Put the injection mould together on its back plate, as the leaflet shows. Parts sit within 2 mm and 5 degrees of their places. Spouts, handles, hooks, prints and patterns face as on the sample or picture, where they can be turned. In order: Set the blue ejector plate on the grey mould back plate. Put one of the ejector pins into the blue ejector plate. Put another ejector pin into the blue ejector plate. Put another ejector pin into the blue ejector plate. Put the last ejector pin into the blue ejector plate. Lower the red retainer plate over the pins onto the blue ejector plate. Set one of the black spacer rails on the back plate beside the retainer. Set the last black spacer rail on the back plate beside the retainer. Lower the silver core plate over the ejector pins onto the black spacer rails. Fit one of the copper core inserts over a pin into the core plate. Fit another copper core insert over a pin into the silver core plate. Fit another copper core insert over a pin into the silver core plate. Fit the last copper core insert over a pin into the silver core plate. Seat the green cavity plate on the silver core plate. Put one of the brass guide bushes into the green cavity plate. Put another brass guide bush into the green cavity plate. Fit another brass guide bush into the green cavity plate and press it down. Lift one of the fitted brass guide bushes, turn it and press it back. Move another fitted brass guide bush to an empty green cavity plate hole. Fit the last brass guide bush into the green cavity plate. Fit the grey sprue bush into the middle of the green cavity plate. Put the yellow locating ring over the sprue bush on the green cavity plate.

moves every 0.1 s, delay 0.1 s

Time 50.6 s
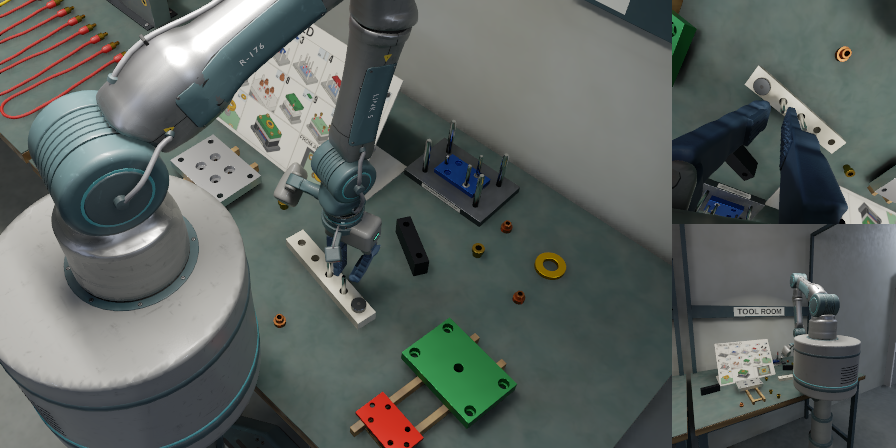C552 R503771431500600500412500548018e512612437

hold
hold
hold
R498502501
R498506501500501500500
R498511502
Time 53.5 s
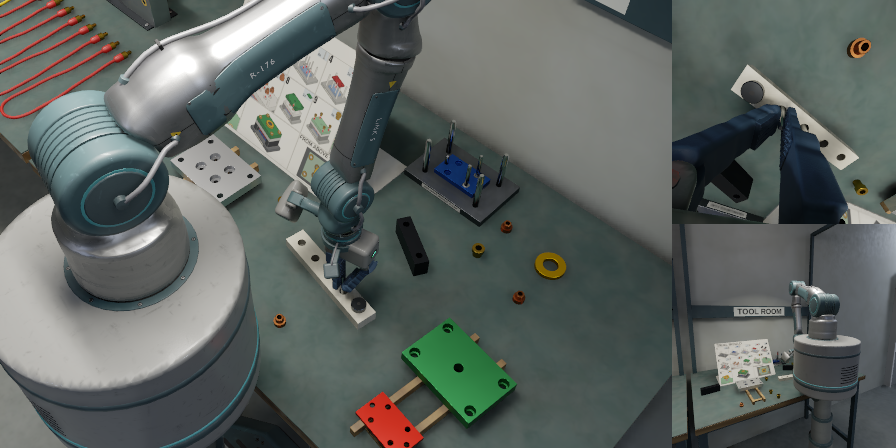C552 R502781432500600500413500549006e515623440

R498488500
R498482500
R499474500
R500468501
R502465504
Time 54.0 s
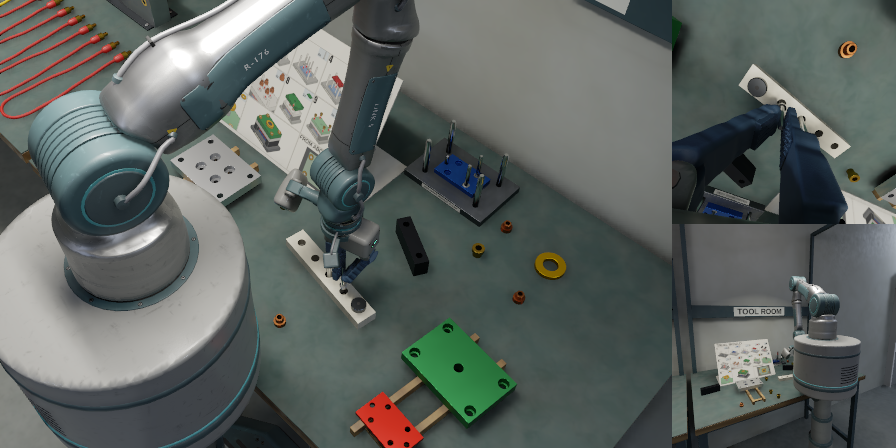C552 R502771432500600500413500549006e512612438

R506465510499501500500
R514469519499502500500
R521475529500503500500
R527481537500503500500
R531484541500504500500
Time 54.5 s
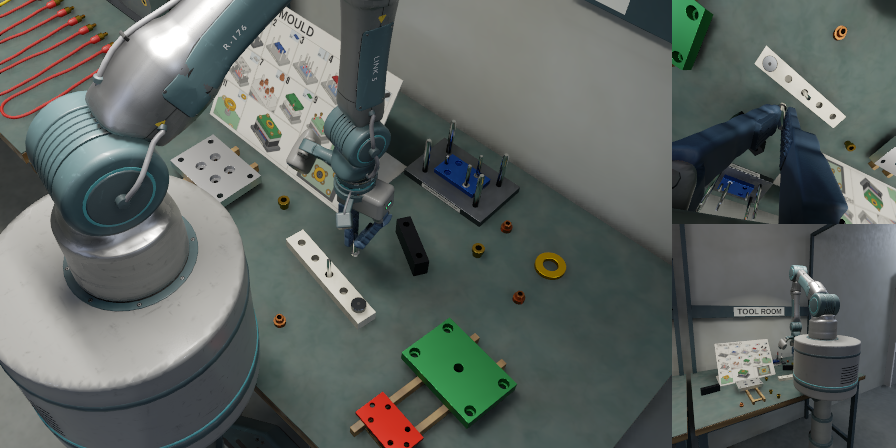C552 R511758443500600500415500552006e502598437

R533484543500504500500
R533484544501504500500
R532484544501504499500
R532485544501504499500
R533485544500504499500
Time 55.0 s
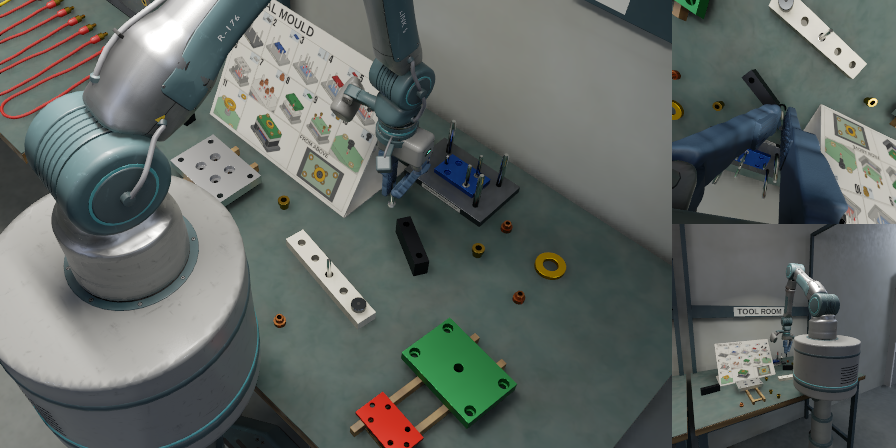C552 R528750465500600500419500558006e499598442

R533485544500504500500
R533485543501504500500
R532485543501504500500
R532484543501504499500
R532484543500504499500
